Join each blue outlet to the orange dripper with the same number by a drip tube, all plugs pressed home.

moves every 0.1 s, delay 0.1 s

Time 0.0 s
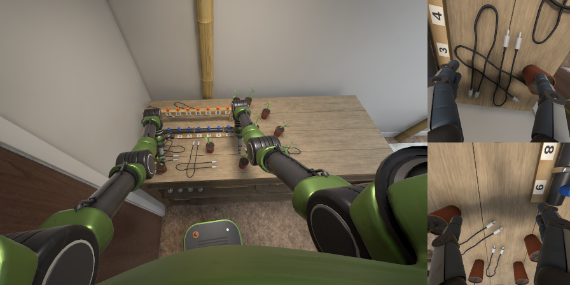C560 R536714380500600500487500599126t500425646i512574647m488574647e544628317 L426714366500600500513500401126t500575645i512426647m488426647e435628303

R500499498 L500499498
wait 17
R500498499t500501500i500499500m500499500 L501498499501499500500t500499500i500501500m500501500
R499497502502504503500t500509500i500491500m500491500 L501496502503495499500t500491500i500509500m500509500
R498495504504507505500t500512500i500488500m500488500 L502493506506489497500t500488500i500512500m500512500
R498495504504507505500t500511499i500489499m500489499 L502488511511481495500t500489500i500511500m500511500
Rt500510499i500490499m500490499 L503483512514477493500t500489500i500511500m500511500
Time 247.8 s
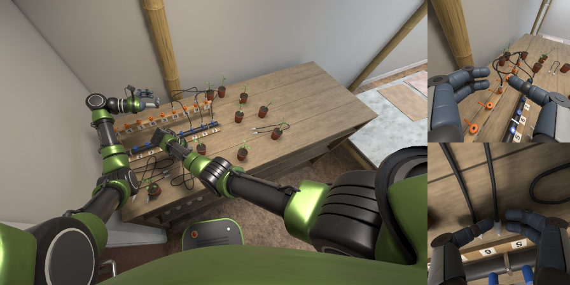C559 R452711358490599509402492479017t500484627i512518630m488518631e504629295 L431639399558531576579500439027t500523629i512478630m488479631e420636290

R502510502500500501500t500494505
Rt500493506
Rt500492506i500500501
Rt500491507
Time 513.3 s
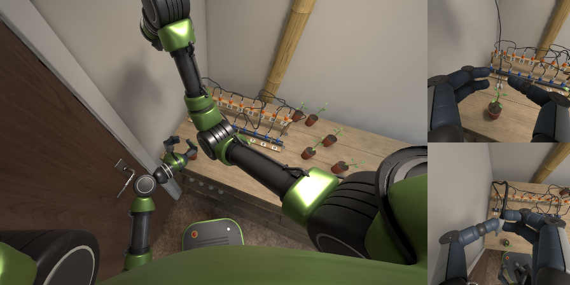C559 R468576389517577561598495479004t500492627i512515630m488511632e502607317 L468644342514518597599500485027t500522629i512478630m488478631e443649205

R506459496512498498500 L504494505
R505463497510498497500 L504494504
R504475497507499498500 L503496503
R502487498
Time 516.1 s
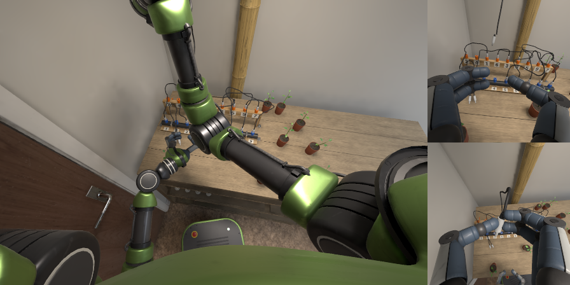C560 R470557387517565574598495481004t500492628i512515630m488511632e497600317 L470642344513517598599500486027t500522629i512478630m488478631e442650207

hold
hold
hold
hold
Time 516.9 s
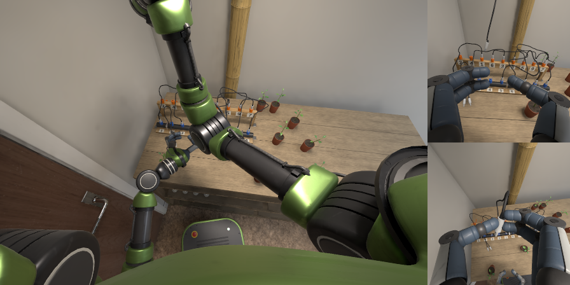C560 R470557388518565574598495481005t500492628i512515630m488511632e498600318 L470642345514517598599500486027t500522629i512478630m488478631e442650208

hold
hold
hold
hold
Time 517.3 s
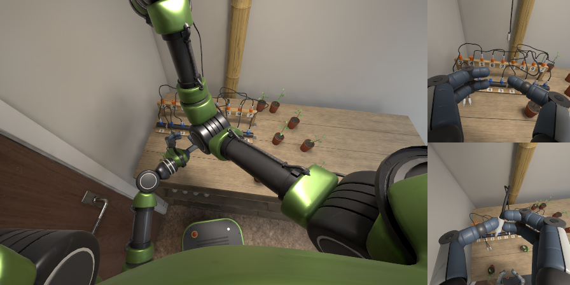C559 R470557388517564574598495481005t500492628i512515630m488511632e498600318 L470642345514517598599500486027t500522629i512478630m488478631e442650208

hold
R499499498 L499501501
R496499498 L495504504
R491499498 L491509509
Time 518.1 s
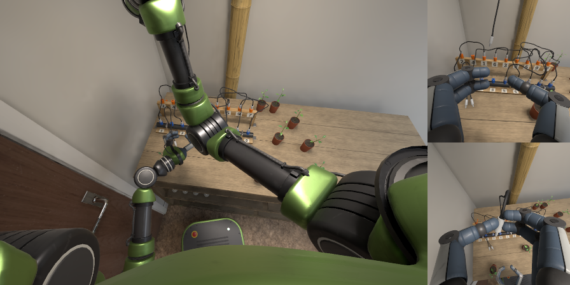C559 R465557387518564574598495481005t500492628i512515630m488511632e496599317 L465646349514518597599500486027t500522629i512478630m488478631e445651212

R481500496 L479516517
R481499495 L478515516
R480499495 L476514516
R479499495 L474513516
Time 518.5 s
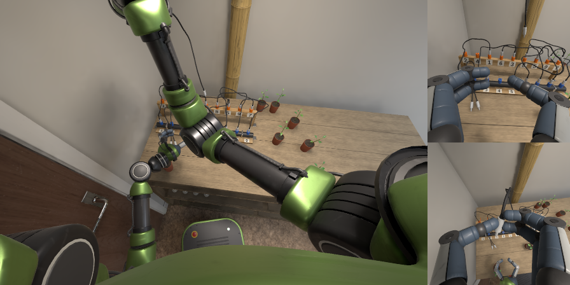C559 R458557386518565574598495481005t500492628i512515630m488511632e492597314 L458652356514518597599500486027t500522629i512478630m488478631e446653219

R480500495 L473513516501500500500
R486499496 L481509511
hold
R500499498 L499500501
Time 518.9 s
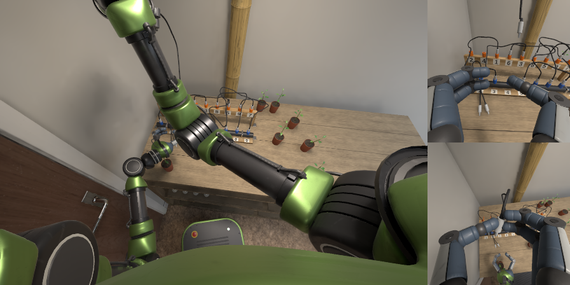C560 R451557385518565574598495481005t500492628i512515630m488511632e489596312 L448657361514517598599500486027t500522629i512478630m488478631e447654226

hold
hold
hold
hold
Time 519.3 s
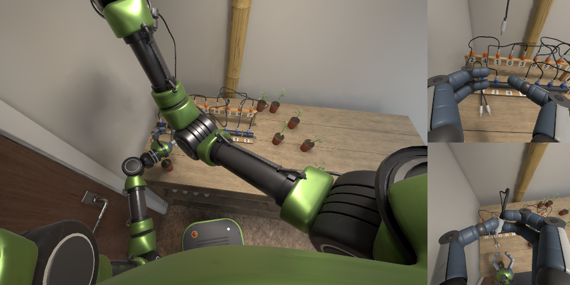C559 R450557385517564574598495481005t500492628i512515630m488511632e489596312 L448657362514517598599500486027t500522629i512478630m488478631e447654227

hold
hold
hold
hold
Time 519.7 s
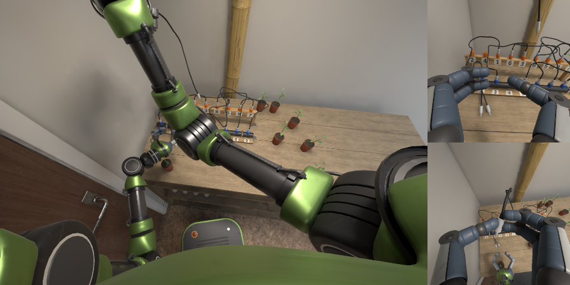C560 R450557385518564574598495481005t500492628i512515630m488511632e489595311 L448657362514517598599500486027t500522629i512478630m488478631e447654227

hold
hold
hold
hold
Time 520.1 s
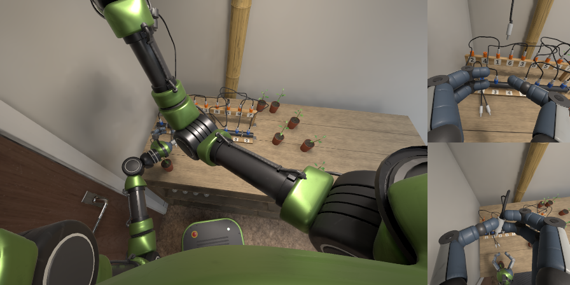C559 R450557385517564574598495481005t500492628i512515630m488511632e489596312 L448657362514517598599500486027t500522629i512478630m488478631e447654227

hold
hold
hold
hold
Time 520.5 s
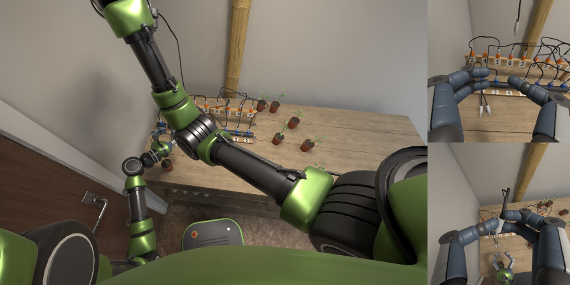C560 R450557385518564574598495481005t500492628i512515630m488511632e489596312 L448657362514517598599500486027t500522629i512478630m488478631e447654227

hold
hold
hold
hold
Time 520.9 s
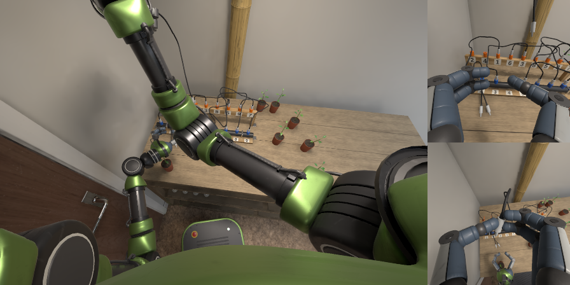C560 R450557385518564574598495481005t500492628i512515630m488511632e489596312 L448657362514517598599500486027t500522629i512478630m488478631e447654227

hold
hold
hold
hold
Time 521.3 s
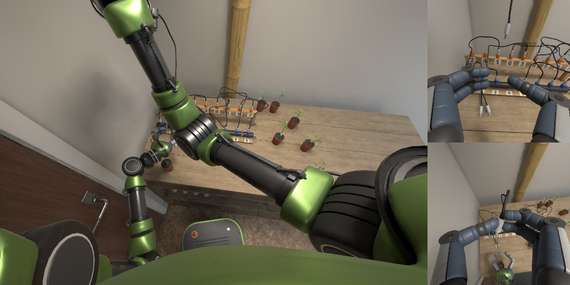C560 R450557385518564574598495481005t500492628i512515630m488511632e489596312 L448657362514517598599500486027t500522629i512478630m488478631e447654227

hold
hold
hold
hold
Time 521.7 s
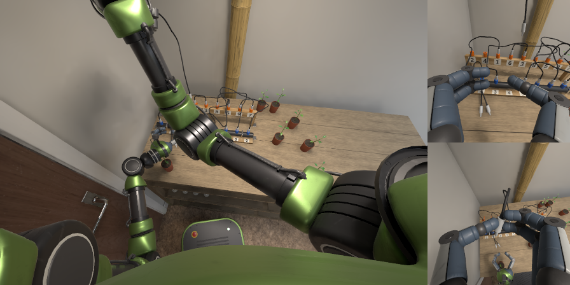C560 R450557385518564574598495481005t500492628i512515630m488511632e489596312 L448657362514517598599500486027t500522629i512478630m488478631e447654227

hold
hold
hold
hold
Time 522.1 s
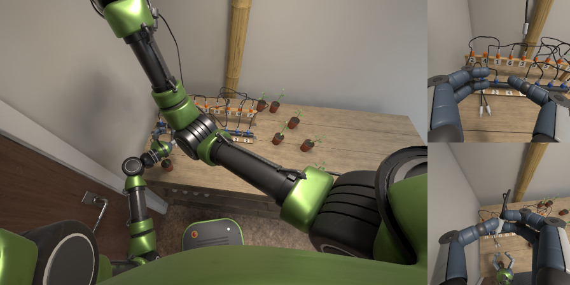C560 R450557385518564574598495481005t500492628i512515630m488511632e489596312 L448657362514517598599500486027t500522629i512478630m488478631e447654227

hold
hold
hold
hold
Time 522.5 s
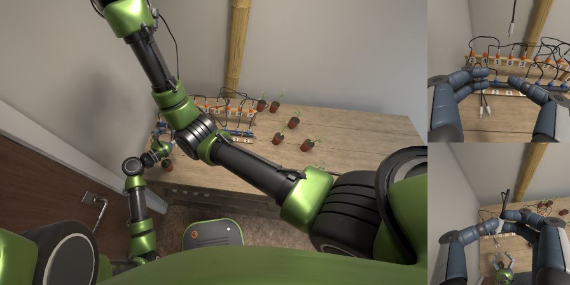C560 R450557385518564574598495481005t500492628i512515630m488511632e489596312 L448657362514517598599500486027t500522629i512478630m488478631e447654227

hold
hold
hold
hold
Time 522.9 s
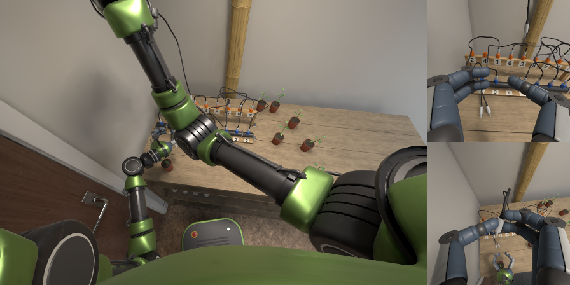C560 R450557385518564574598495481005t500492628i512515630m488511632e489596312 L448657362514517598599500486027t500522629i512478630m488478631e447654227

hold
hold
hold
hold
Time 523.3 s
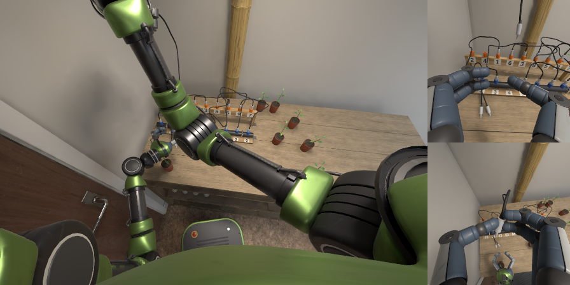C560 R450557385518564574598495481005t500492628i512515630m488511632e489596312 L448657362514517598599500486027t500522629i512478630m488478631e447654227

hold
hold
hold
hold
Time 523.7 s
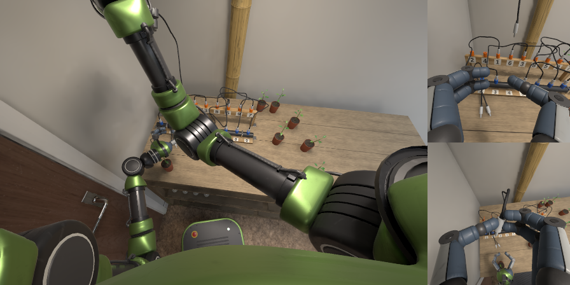C560 R450557385518564574598495481005t500492628i512515630m488511632e489596312 L448657362514517598599500486027t500522629i512478630m488478631e447654227

hold
hold
hold
hold
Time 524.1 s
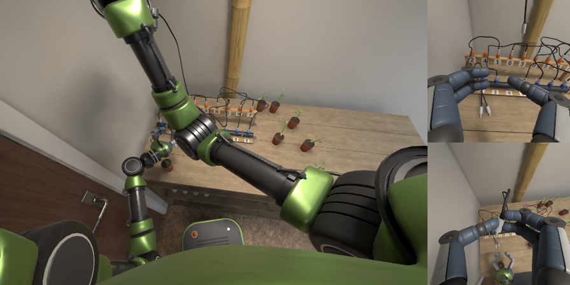C560 R450557385518564574598495481005t500492628i512515630m488511632e489596312 L448657362514517598599500486027t500522629i512478630m488478631e447654227

hold
hold
hold
hold
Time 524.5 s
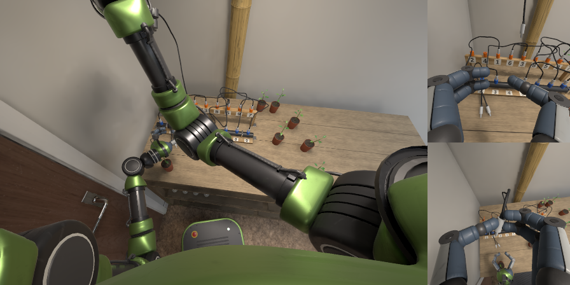C560 R450557385518564574598495481005t500492628i512515630m488511632e489596312 L448657362514517598599500486027t500522629i512478630m488478631e447654227

hold
hold
hold
hold
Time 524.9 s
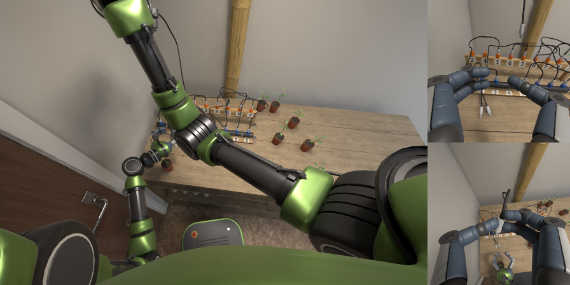C560 R450557385518564574598495481005t500492628i512515630m488511632e489596312 L448657362514517598599500486027t500522629i512478630m488478631e447654227

hold
hold
hold
hold
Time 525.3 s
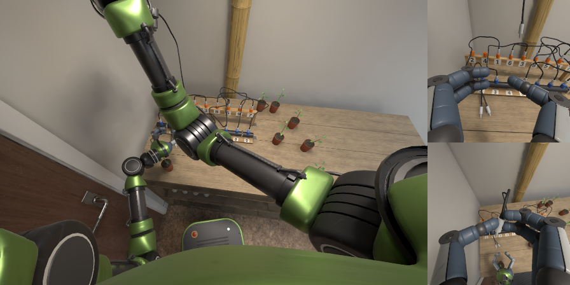C560 R450557385518564574598495481005t500492628i512515630m488511632e489596312 L448657362514517598599500486027t500522629i512478630m488478631e447654227

hold
hold
hold
L518487509496500500500
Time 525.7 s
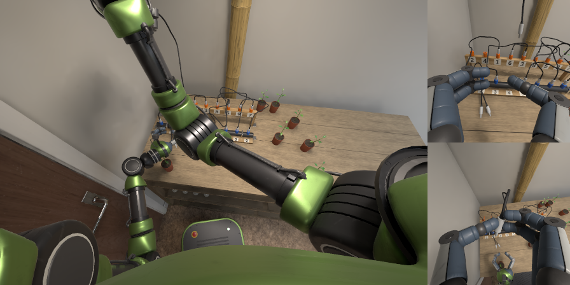C560 R450557385518564574598495481005t500492628i512515630m488511632e489596312 L448657362514517598599500486027t500522629i512478630m488478631e447654227

L534475519491500501500
L542469530489501502500
L537472536488501502500
L528479541488501502500
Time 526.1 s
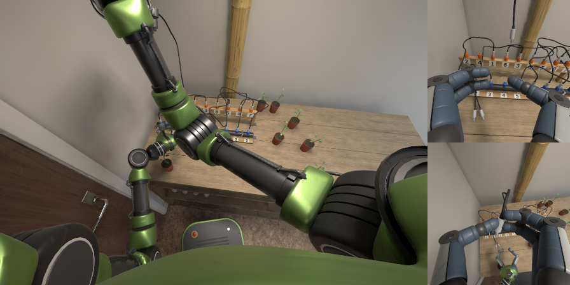C559 R450557385518564574598495481005t500492628i512515630m488511632e489596312 L456651368514525596599500486027t500522629i512478630m488478631e444655233

L520484543489501501500
L514489540491501501500
L510491536494500501500
L507494527
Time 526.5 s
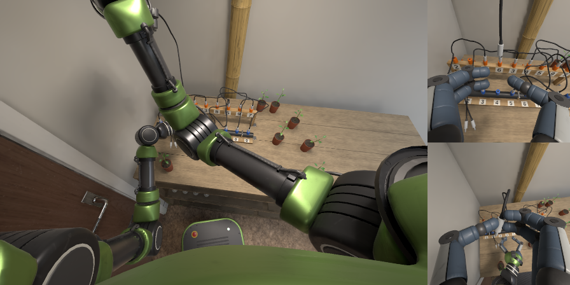C560 R450557385518564574598495481005t500492628i512515630m488511632e489595311 L464645382514538592599500485027t500522629i512478630m488478631e443654253

L505495519499500500500
L503497510
hold
hold
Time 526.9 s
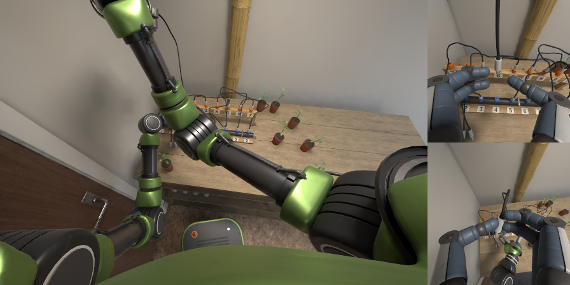C560 R450557385517564574598495481005t500492628i512515630m488511632e489596311 L466644391514541590599500485027t500522629i512478630m488478631e443652262

hold
L501498510500500499500
L501497520499499498500
L502497524499499497500
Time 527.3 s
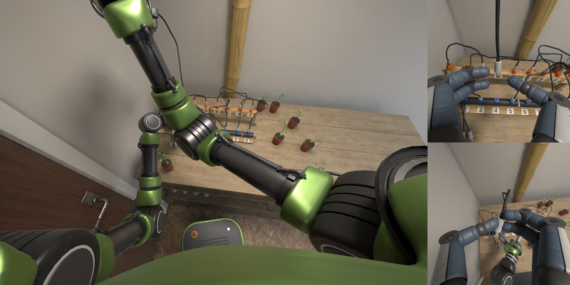C560 R450557385518564574598495481005t500492628i512515630m488511632e489596311 L466644392514540590599499485027t500522629i512478630m488478631e443652263

L503499520
L503499512
hold
hold
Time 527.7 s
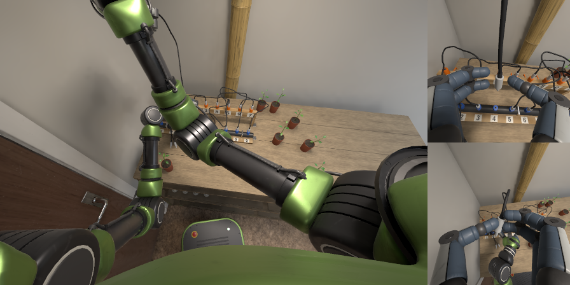C560 R450557385518565574598495481005t500492628i512515630m488511632e489595311 L467643399515541590599497486027t500522629i512478630m488478631e443649269

L501499498
hold
hold
L501500498502500500500
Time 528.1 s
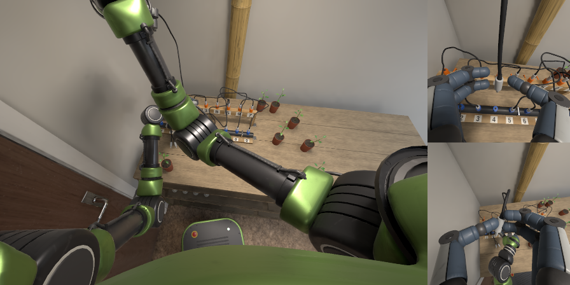C560 R450557385517564574598495481005t500492628i512515630m488511632e489596311 L467643400515541590599497486027t500522629i512478630m488478631e443649270

L500499496504500500500
L500499495504500500500
hold
hold
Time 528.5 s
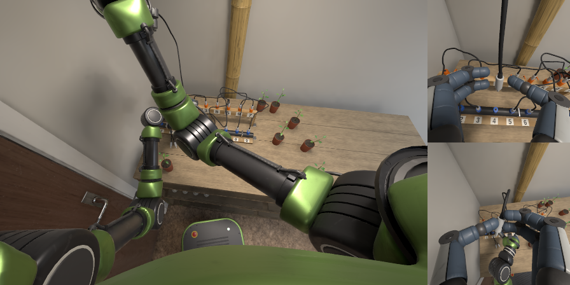C560 R450557385518564574598495481005t500492628i512515630m488511632e489595311 L466643399515538591599497485027t500522629i512478630m488478631e443650268

hold
hold
hold
L502498499501500501500t500496500i500504500m500505500
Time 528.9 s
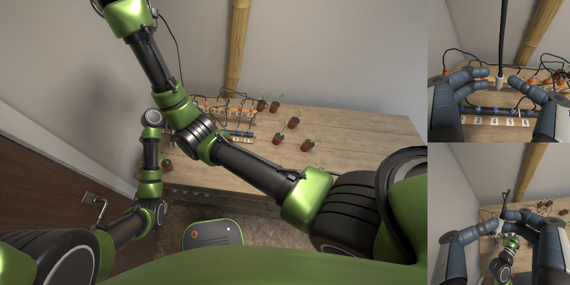C560 R450557385518564574598495481005t500492628i512515630m488511632e489596311 L466643399515537592599497485027t500522629i512478630m488478631e443650268

L502498499502499501500t500495500i500505500
Lt500495500i500505500m500505500
Lt500495500i500505500m500506500
Lt500495500i500505500m500505500
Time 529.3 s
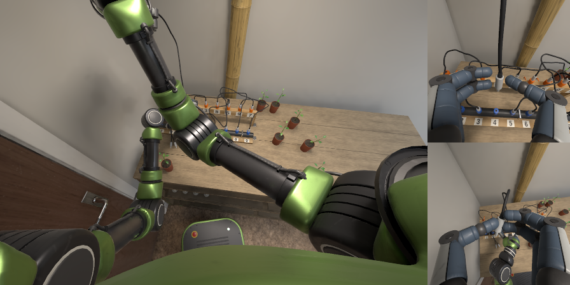C560 R450557385518564574598495481005t500492628i512515630m488511632e489596311 L466643399514536592599498486018t500518629i512482630m488483631e443650267

Lt500495500i500505500m500506500
Lt500496500i500505500
Lt500499499i500500499m500501499
Lt500497497i500501498m500503497
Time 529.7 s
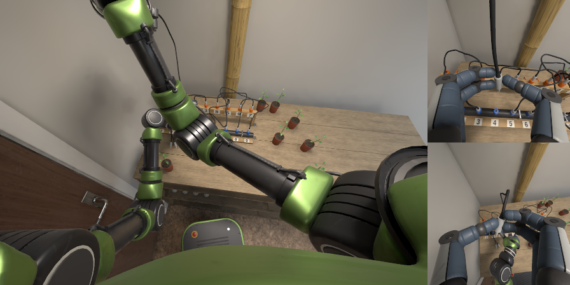C560 R450557385518564574598495481005t500492628i512515630m488511632e489596311 L466643399513536592599498486008t500513630i512488631m488488632e443650267

Lt500494495i500503497m500505496
Li500503498
Li500504499m500505498
hold
